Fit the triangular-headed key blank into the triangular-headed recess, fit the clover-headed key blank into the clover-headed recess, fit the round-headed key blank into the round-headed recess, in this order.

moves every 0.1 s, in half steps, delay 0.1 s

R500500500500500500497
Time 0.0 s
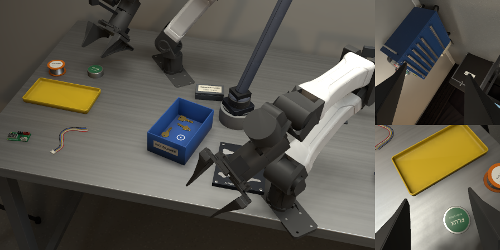C541 R439674524453568443417489555075 L513675385429562466565539435075

R508498486505488503500
R521496466511472509492
R540494442518450516500
R554490425525432524495
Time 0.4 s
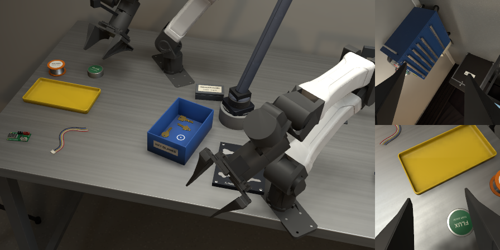C541 R441674520458569441412485545067 L513675385429562466565539435075

R565490423529422529500
R574494428527418533494
R577498439524418533500
R581502446524416533495
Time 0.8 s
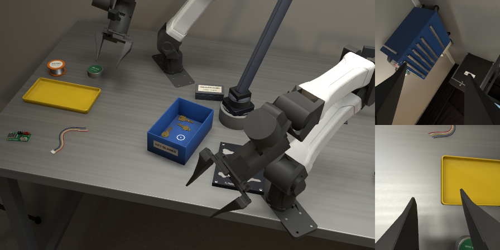C541 R454674506476573436406465495056 L513675385429562466565539435075

R581502455522414534500
R581504462520414533495
R579506473517416534500
R578508479514414534494
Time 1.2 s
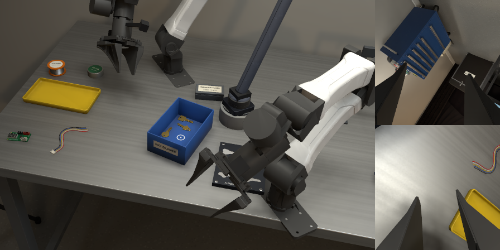C541 R469675498495578438433452444046 L513675385429562466565539435075

R571506487513414533500
R568506492512414535495
R563504496510414534500
R559504498507414535494
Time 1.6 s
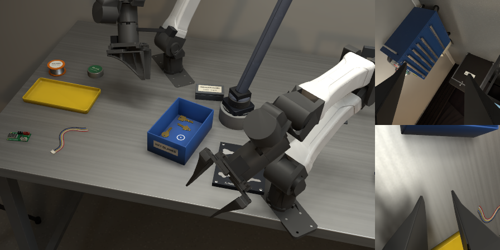C541 R482676495510583446484447417035 L513675385429562466565539435075

R551504500505414531500
R546504502502414532495
R540504503502412532500
R537504501501410533494
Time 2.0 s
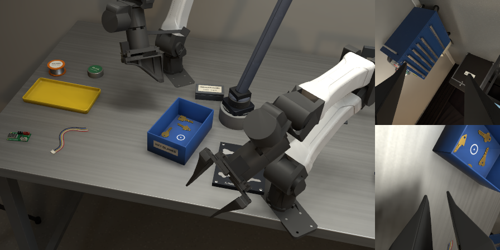C541 R492677495521588456540452422024 L513675385429562466565539435075

R531502500500412531500
R528502496499412529500
R523502493497412528500
R522500487497410528500
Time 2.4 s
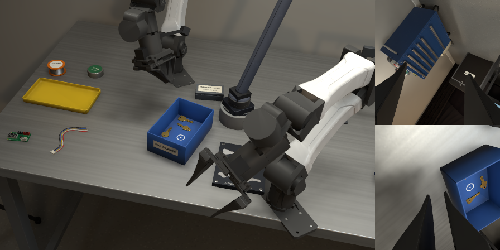C541 R498678495525592469584464459018 L513675385429562466565539435075

R518500483497412528500
R517498475495412527500
R516498470496410526500
R516496463496410526500
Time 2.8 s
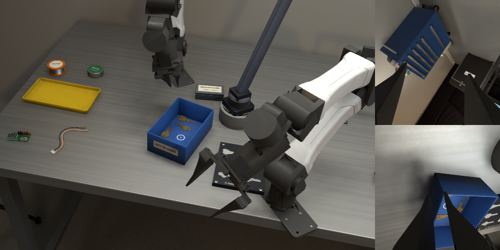C541 R502679491523595480597480513018 L513675385429562466565539435075

R515496455496410526500
R515496448496412526500
R511498446497422521500
R507498450499436518500
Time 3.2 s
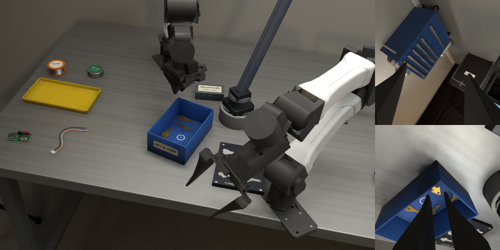C541 R504678483516598489577495564018 L513675385429562466565539435075

R502498466500458512500
R501498482500478507500
hold
hold
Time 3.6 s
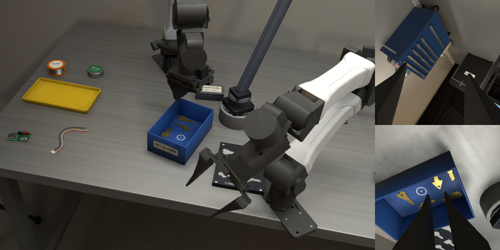C541 R505678478512599491560500580018 L513675385429562466565539435075

R500502496
R504520493500496500500
R506540490498494499500
R506556490498492499500
R506564494500492500500
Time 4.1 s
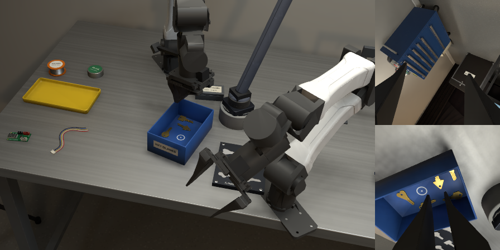C541 R505681476512599490559501581018 L513675385429562466565539435075

R509566494501492498500
R510564495501492498500
R510558495501492498500
R509548496501492498500
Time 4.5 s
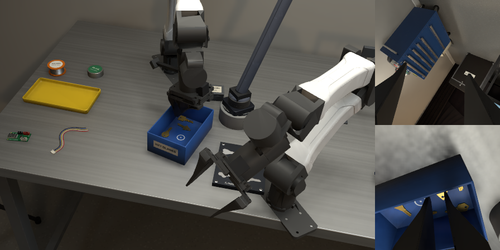C541 R506691474513599489556501583018 L513675385429562466565539435075

R505534499
hold
hold
hold
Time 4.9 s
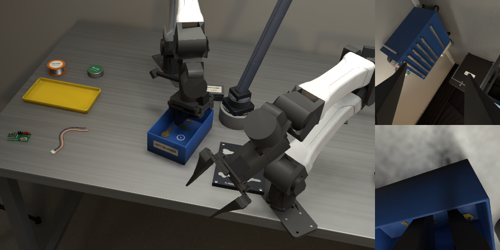C541 R507697473514598489554502584018 L513675385429562466565539435075

R510516506505496496500
R515524507506494494500
R514526508506494494500
R509522505
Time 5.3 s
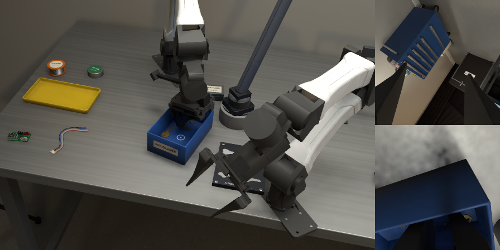C541 R508698473516598491553500585018 L513675385429562466565539435075

R505518503
R505522503
hold
hold
R505528503
R505530503
R505532503
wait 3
R505528503
R505508503
R505488503
R504486505
hold
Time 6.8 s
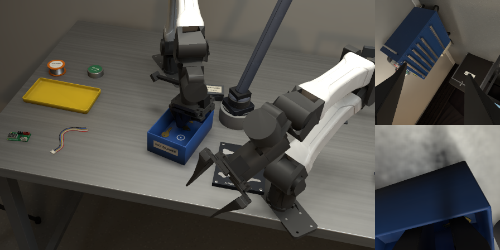C541 R508699474516598492553498585018 L513675385429562466565539435075

R508488491
hold
R508490491
R508490495
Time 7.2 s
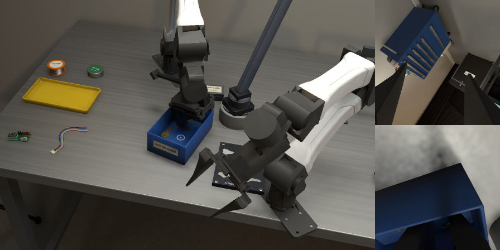C541 R508698475516599493553497585018 L513675385429562466565539435075

R506474494
R505456496
R505432496497498498500
R504418498498500499500
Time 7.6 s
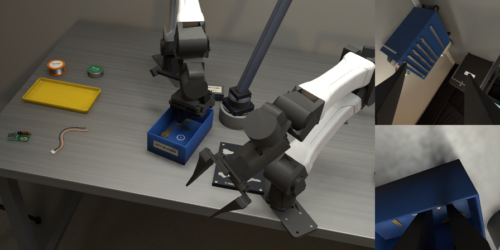C541 R508694475516599494553497585018 L513675385429562466565539435075

R503422499
R502438501
R503462502498500499500
hold
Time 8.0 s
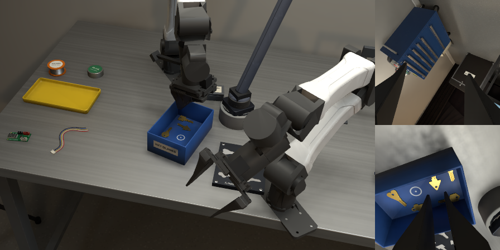C541 R507683475515599494553497585018 L513675385429562466565539435075

R504486498
hold
R503492495
R503514495496500500500
R504538493494500499500
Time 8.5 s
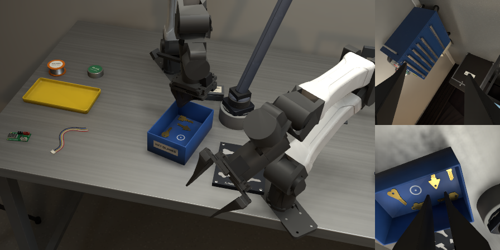C541 R507682475515599495553496585018 L513675385429562466565539435075

R503558495495502501500
R501564498497502501500
R500562500497502501500
R499556502
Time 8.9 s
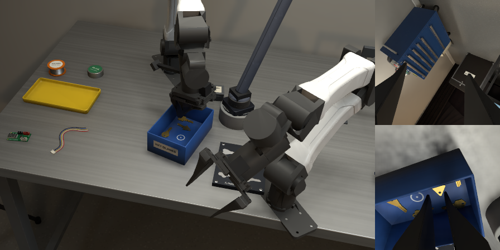C541 R508691473516598490553500585018 L513675385429562466565539435075

R498540503
R501522503502500501500
hold
hold
